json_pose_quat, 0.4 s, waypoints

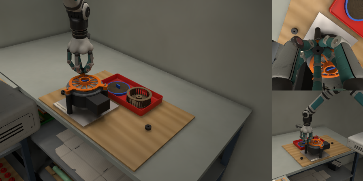R 591 222 150, 0 0 -100, -45 -89 0, 19, tips 0 -17 146, 17 -6 146, 11 15 146, -11 14 146, -17 -5 145. Base. Camera -59 -485 652, 71 46 -53, 58 -81 7
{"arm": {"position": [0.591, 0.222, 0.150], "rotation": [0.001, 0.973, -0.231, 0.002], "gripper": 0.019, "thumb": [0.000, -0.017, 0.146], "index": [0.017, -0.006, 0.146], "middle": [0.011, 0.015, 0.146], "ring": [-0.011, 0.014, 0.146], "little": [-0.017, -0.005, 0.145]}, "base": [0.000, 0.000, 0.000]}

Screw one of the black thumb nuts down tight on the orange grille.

{"arm": {"position": [0.591, 0.223, 0.151], "rotation": [0.002, 0.886, -0.464, 0.000], "gripper": 0.005, "thumb": [0.000, -0.008, 0.141], "index": [0.005, -0.001, 0.139], "middle": [0.004, 0.004, 0.139], "ring": [-0.001, 0.005, 0.139], "little": [-0.006, -0.004, 0.140]}}
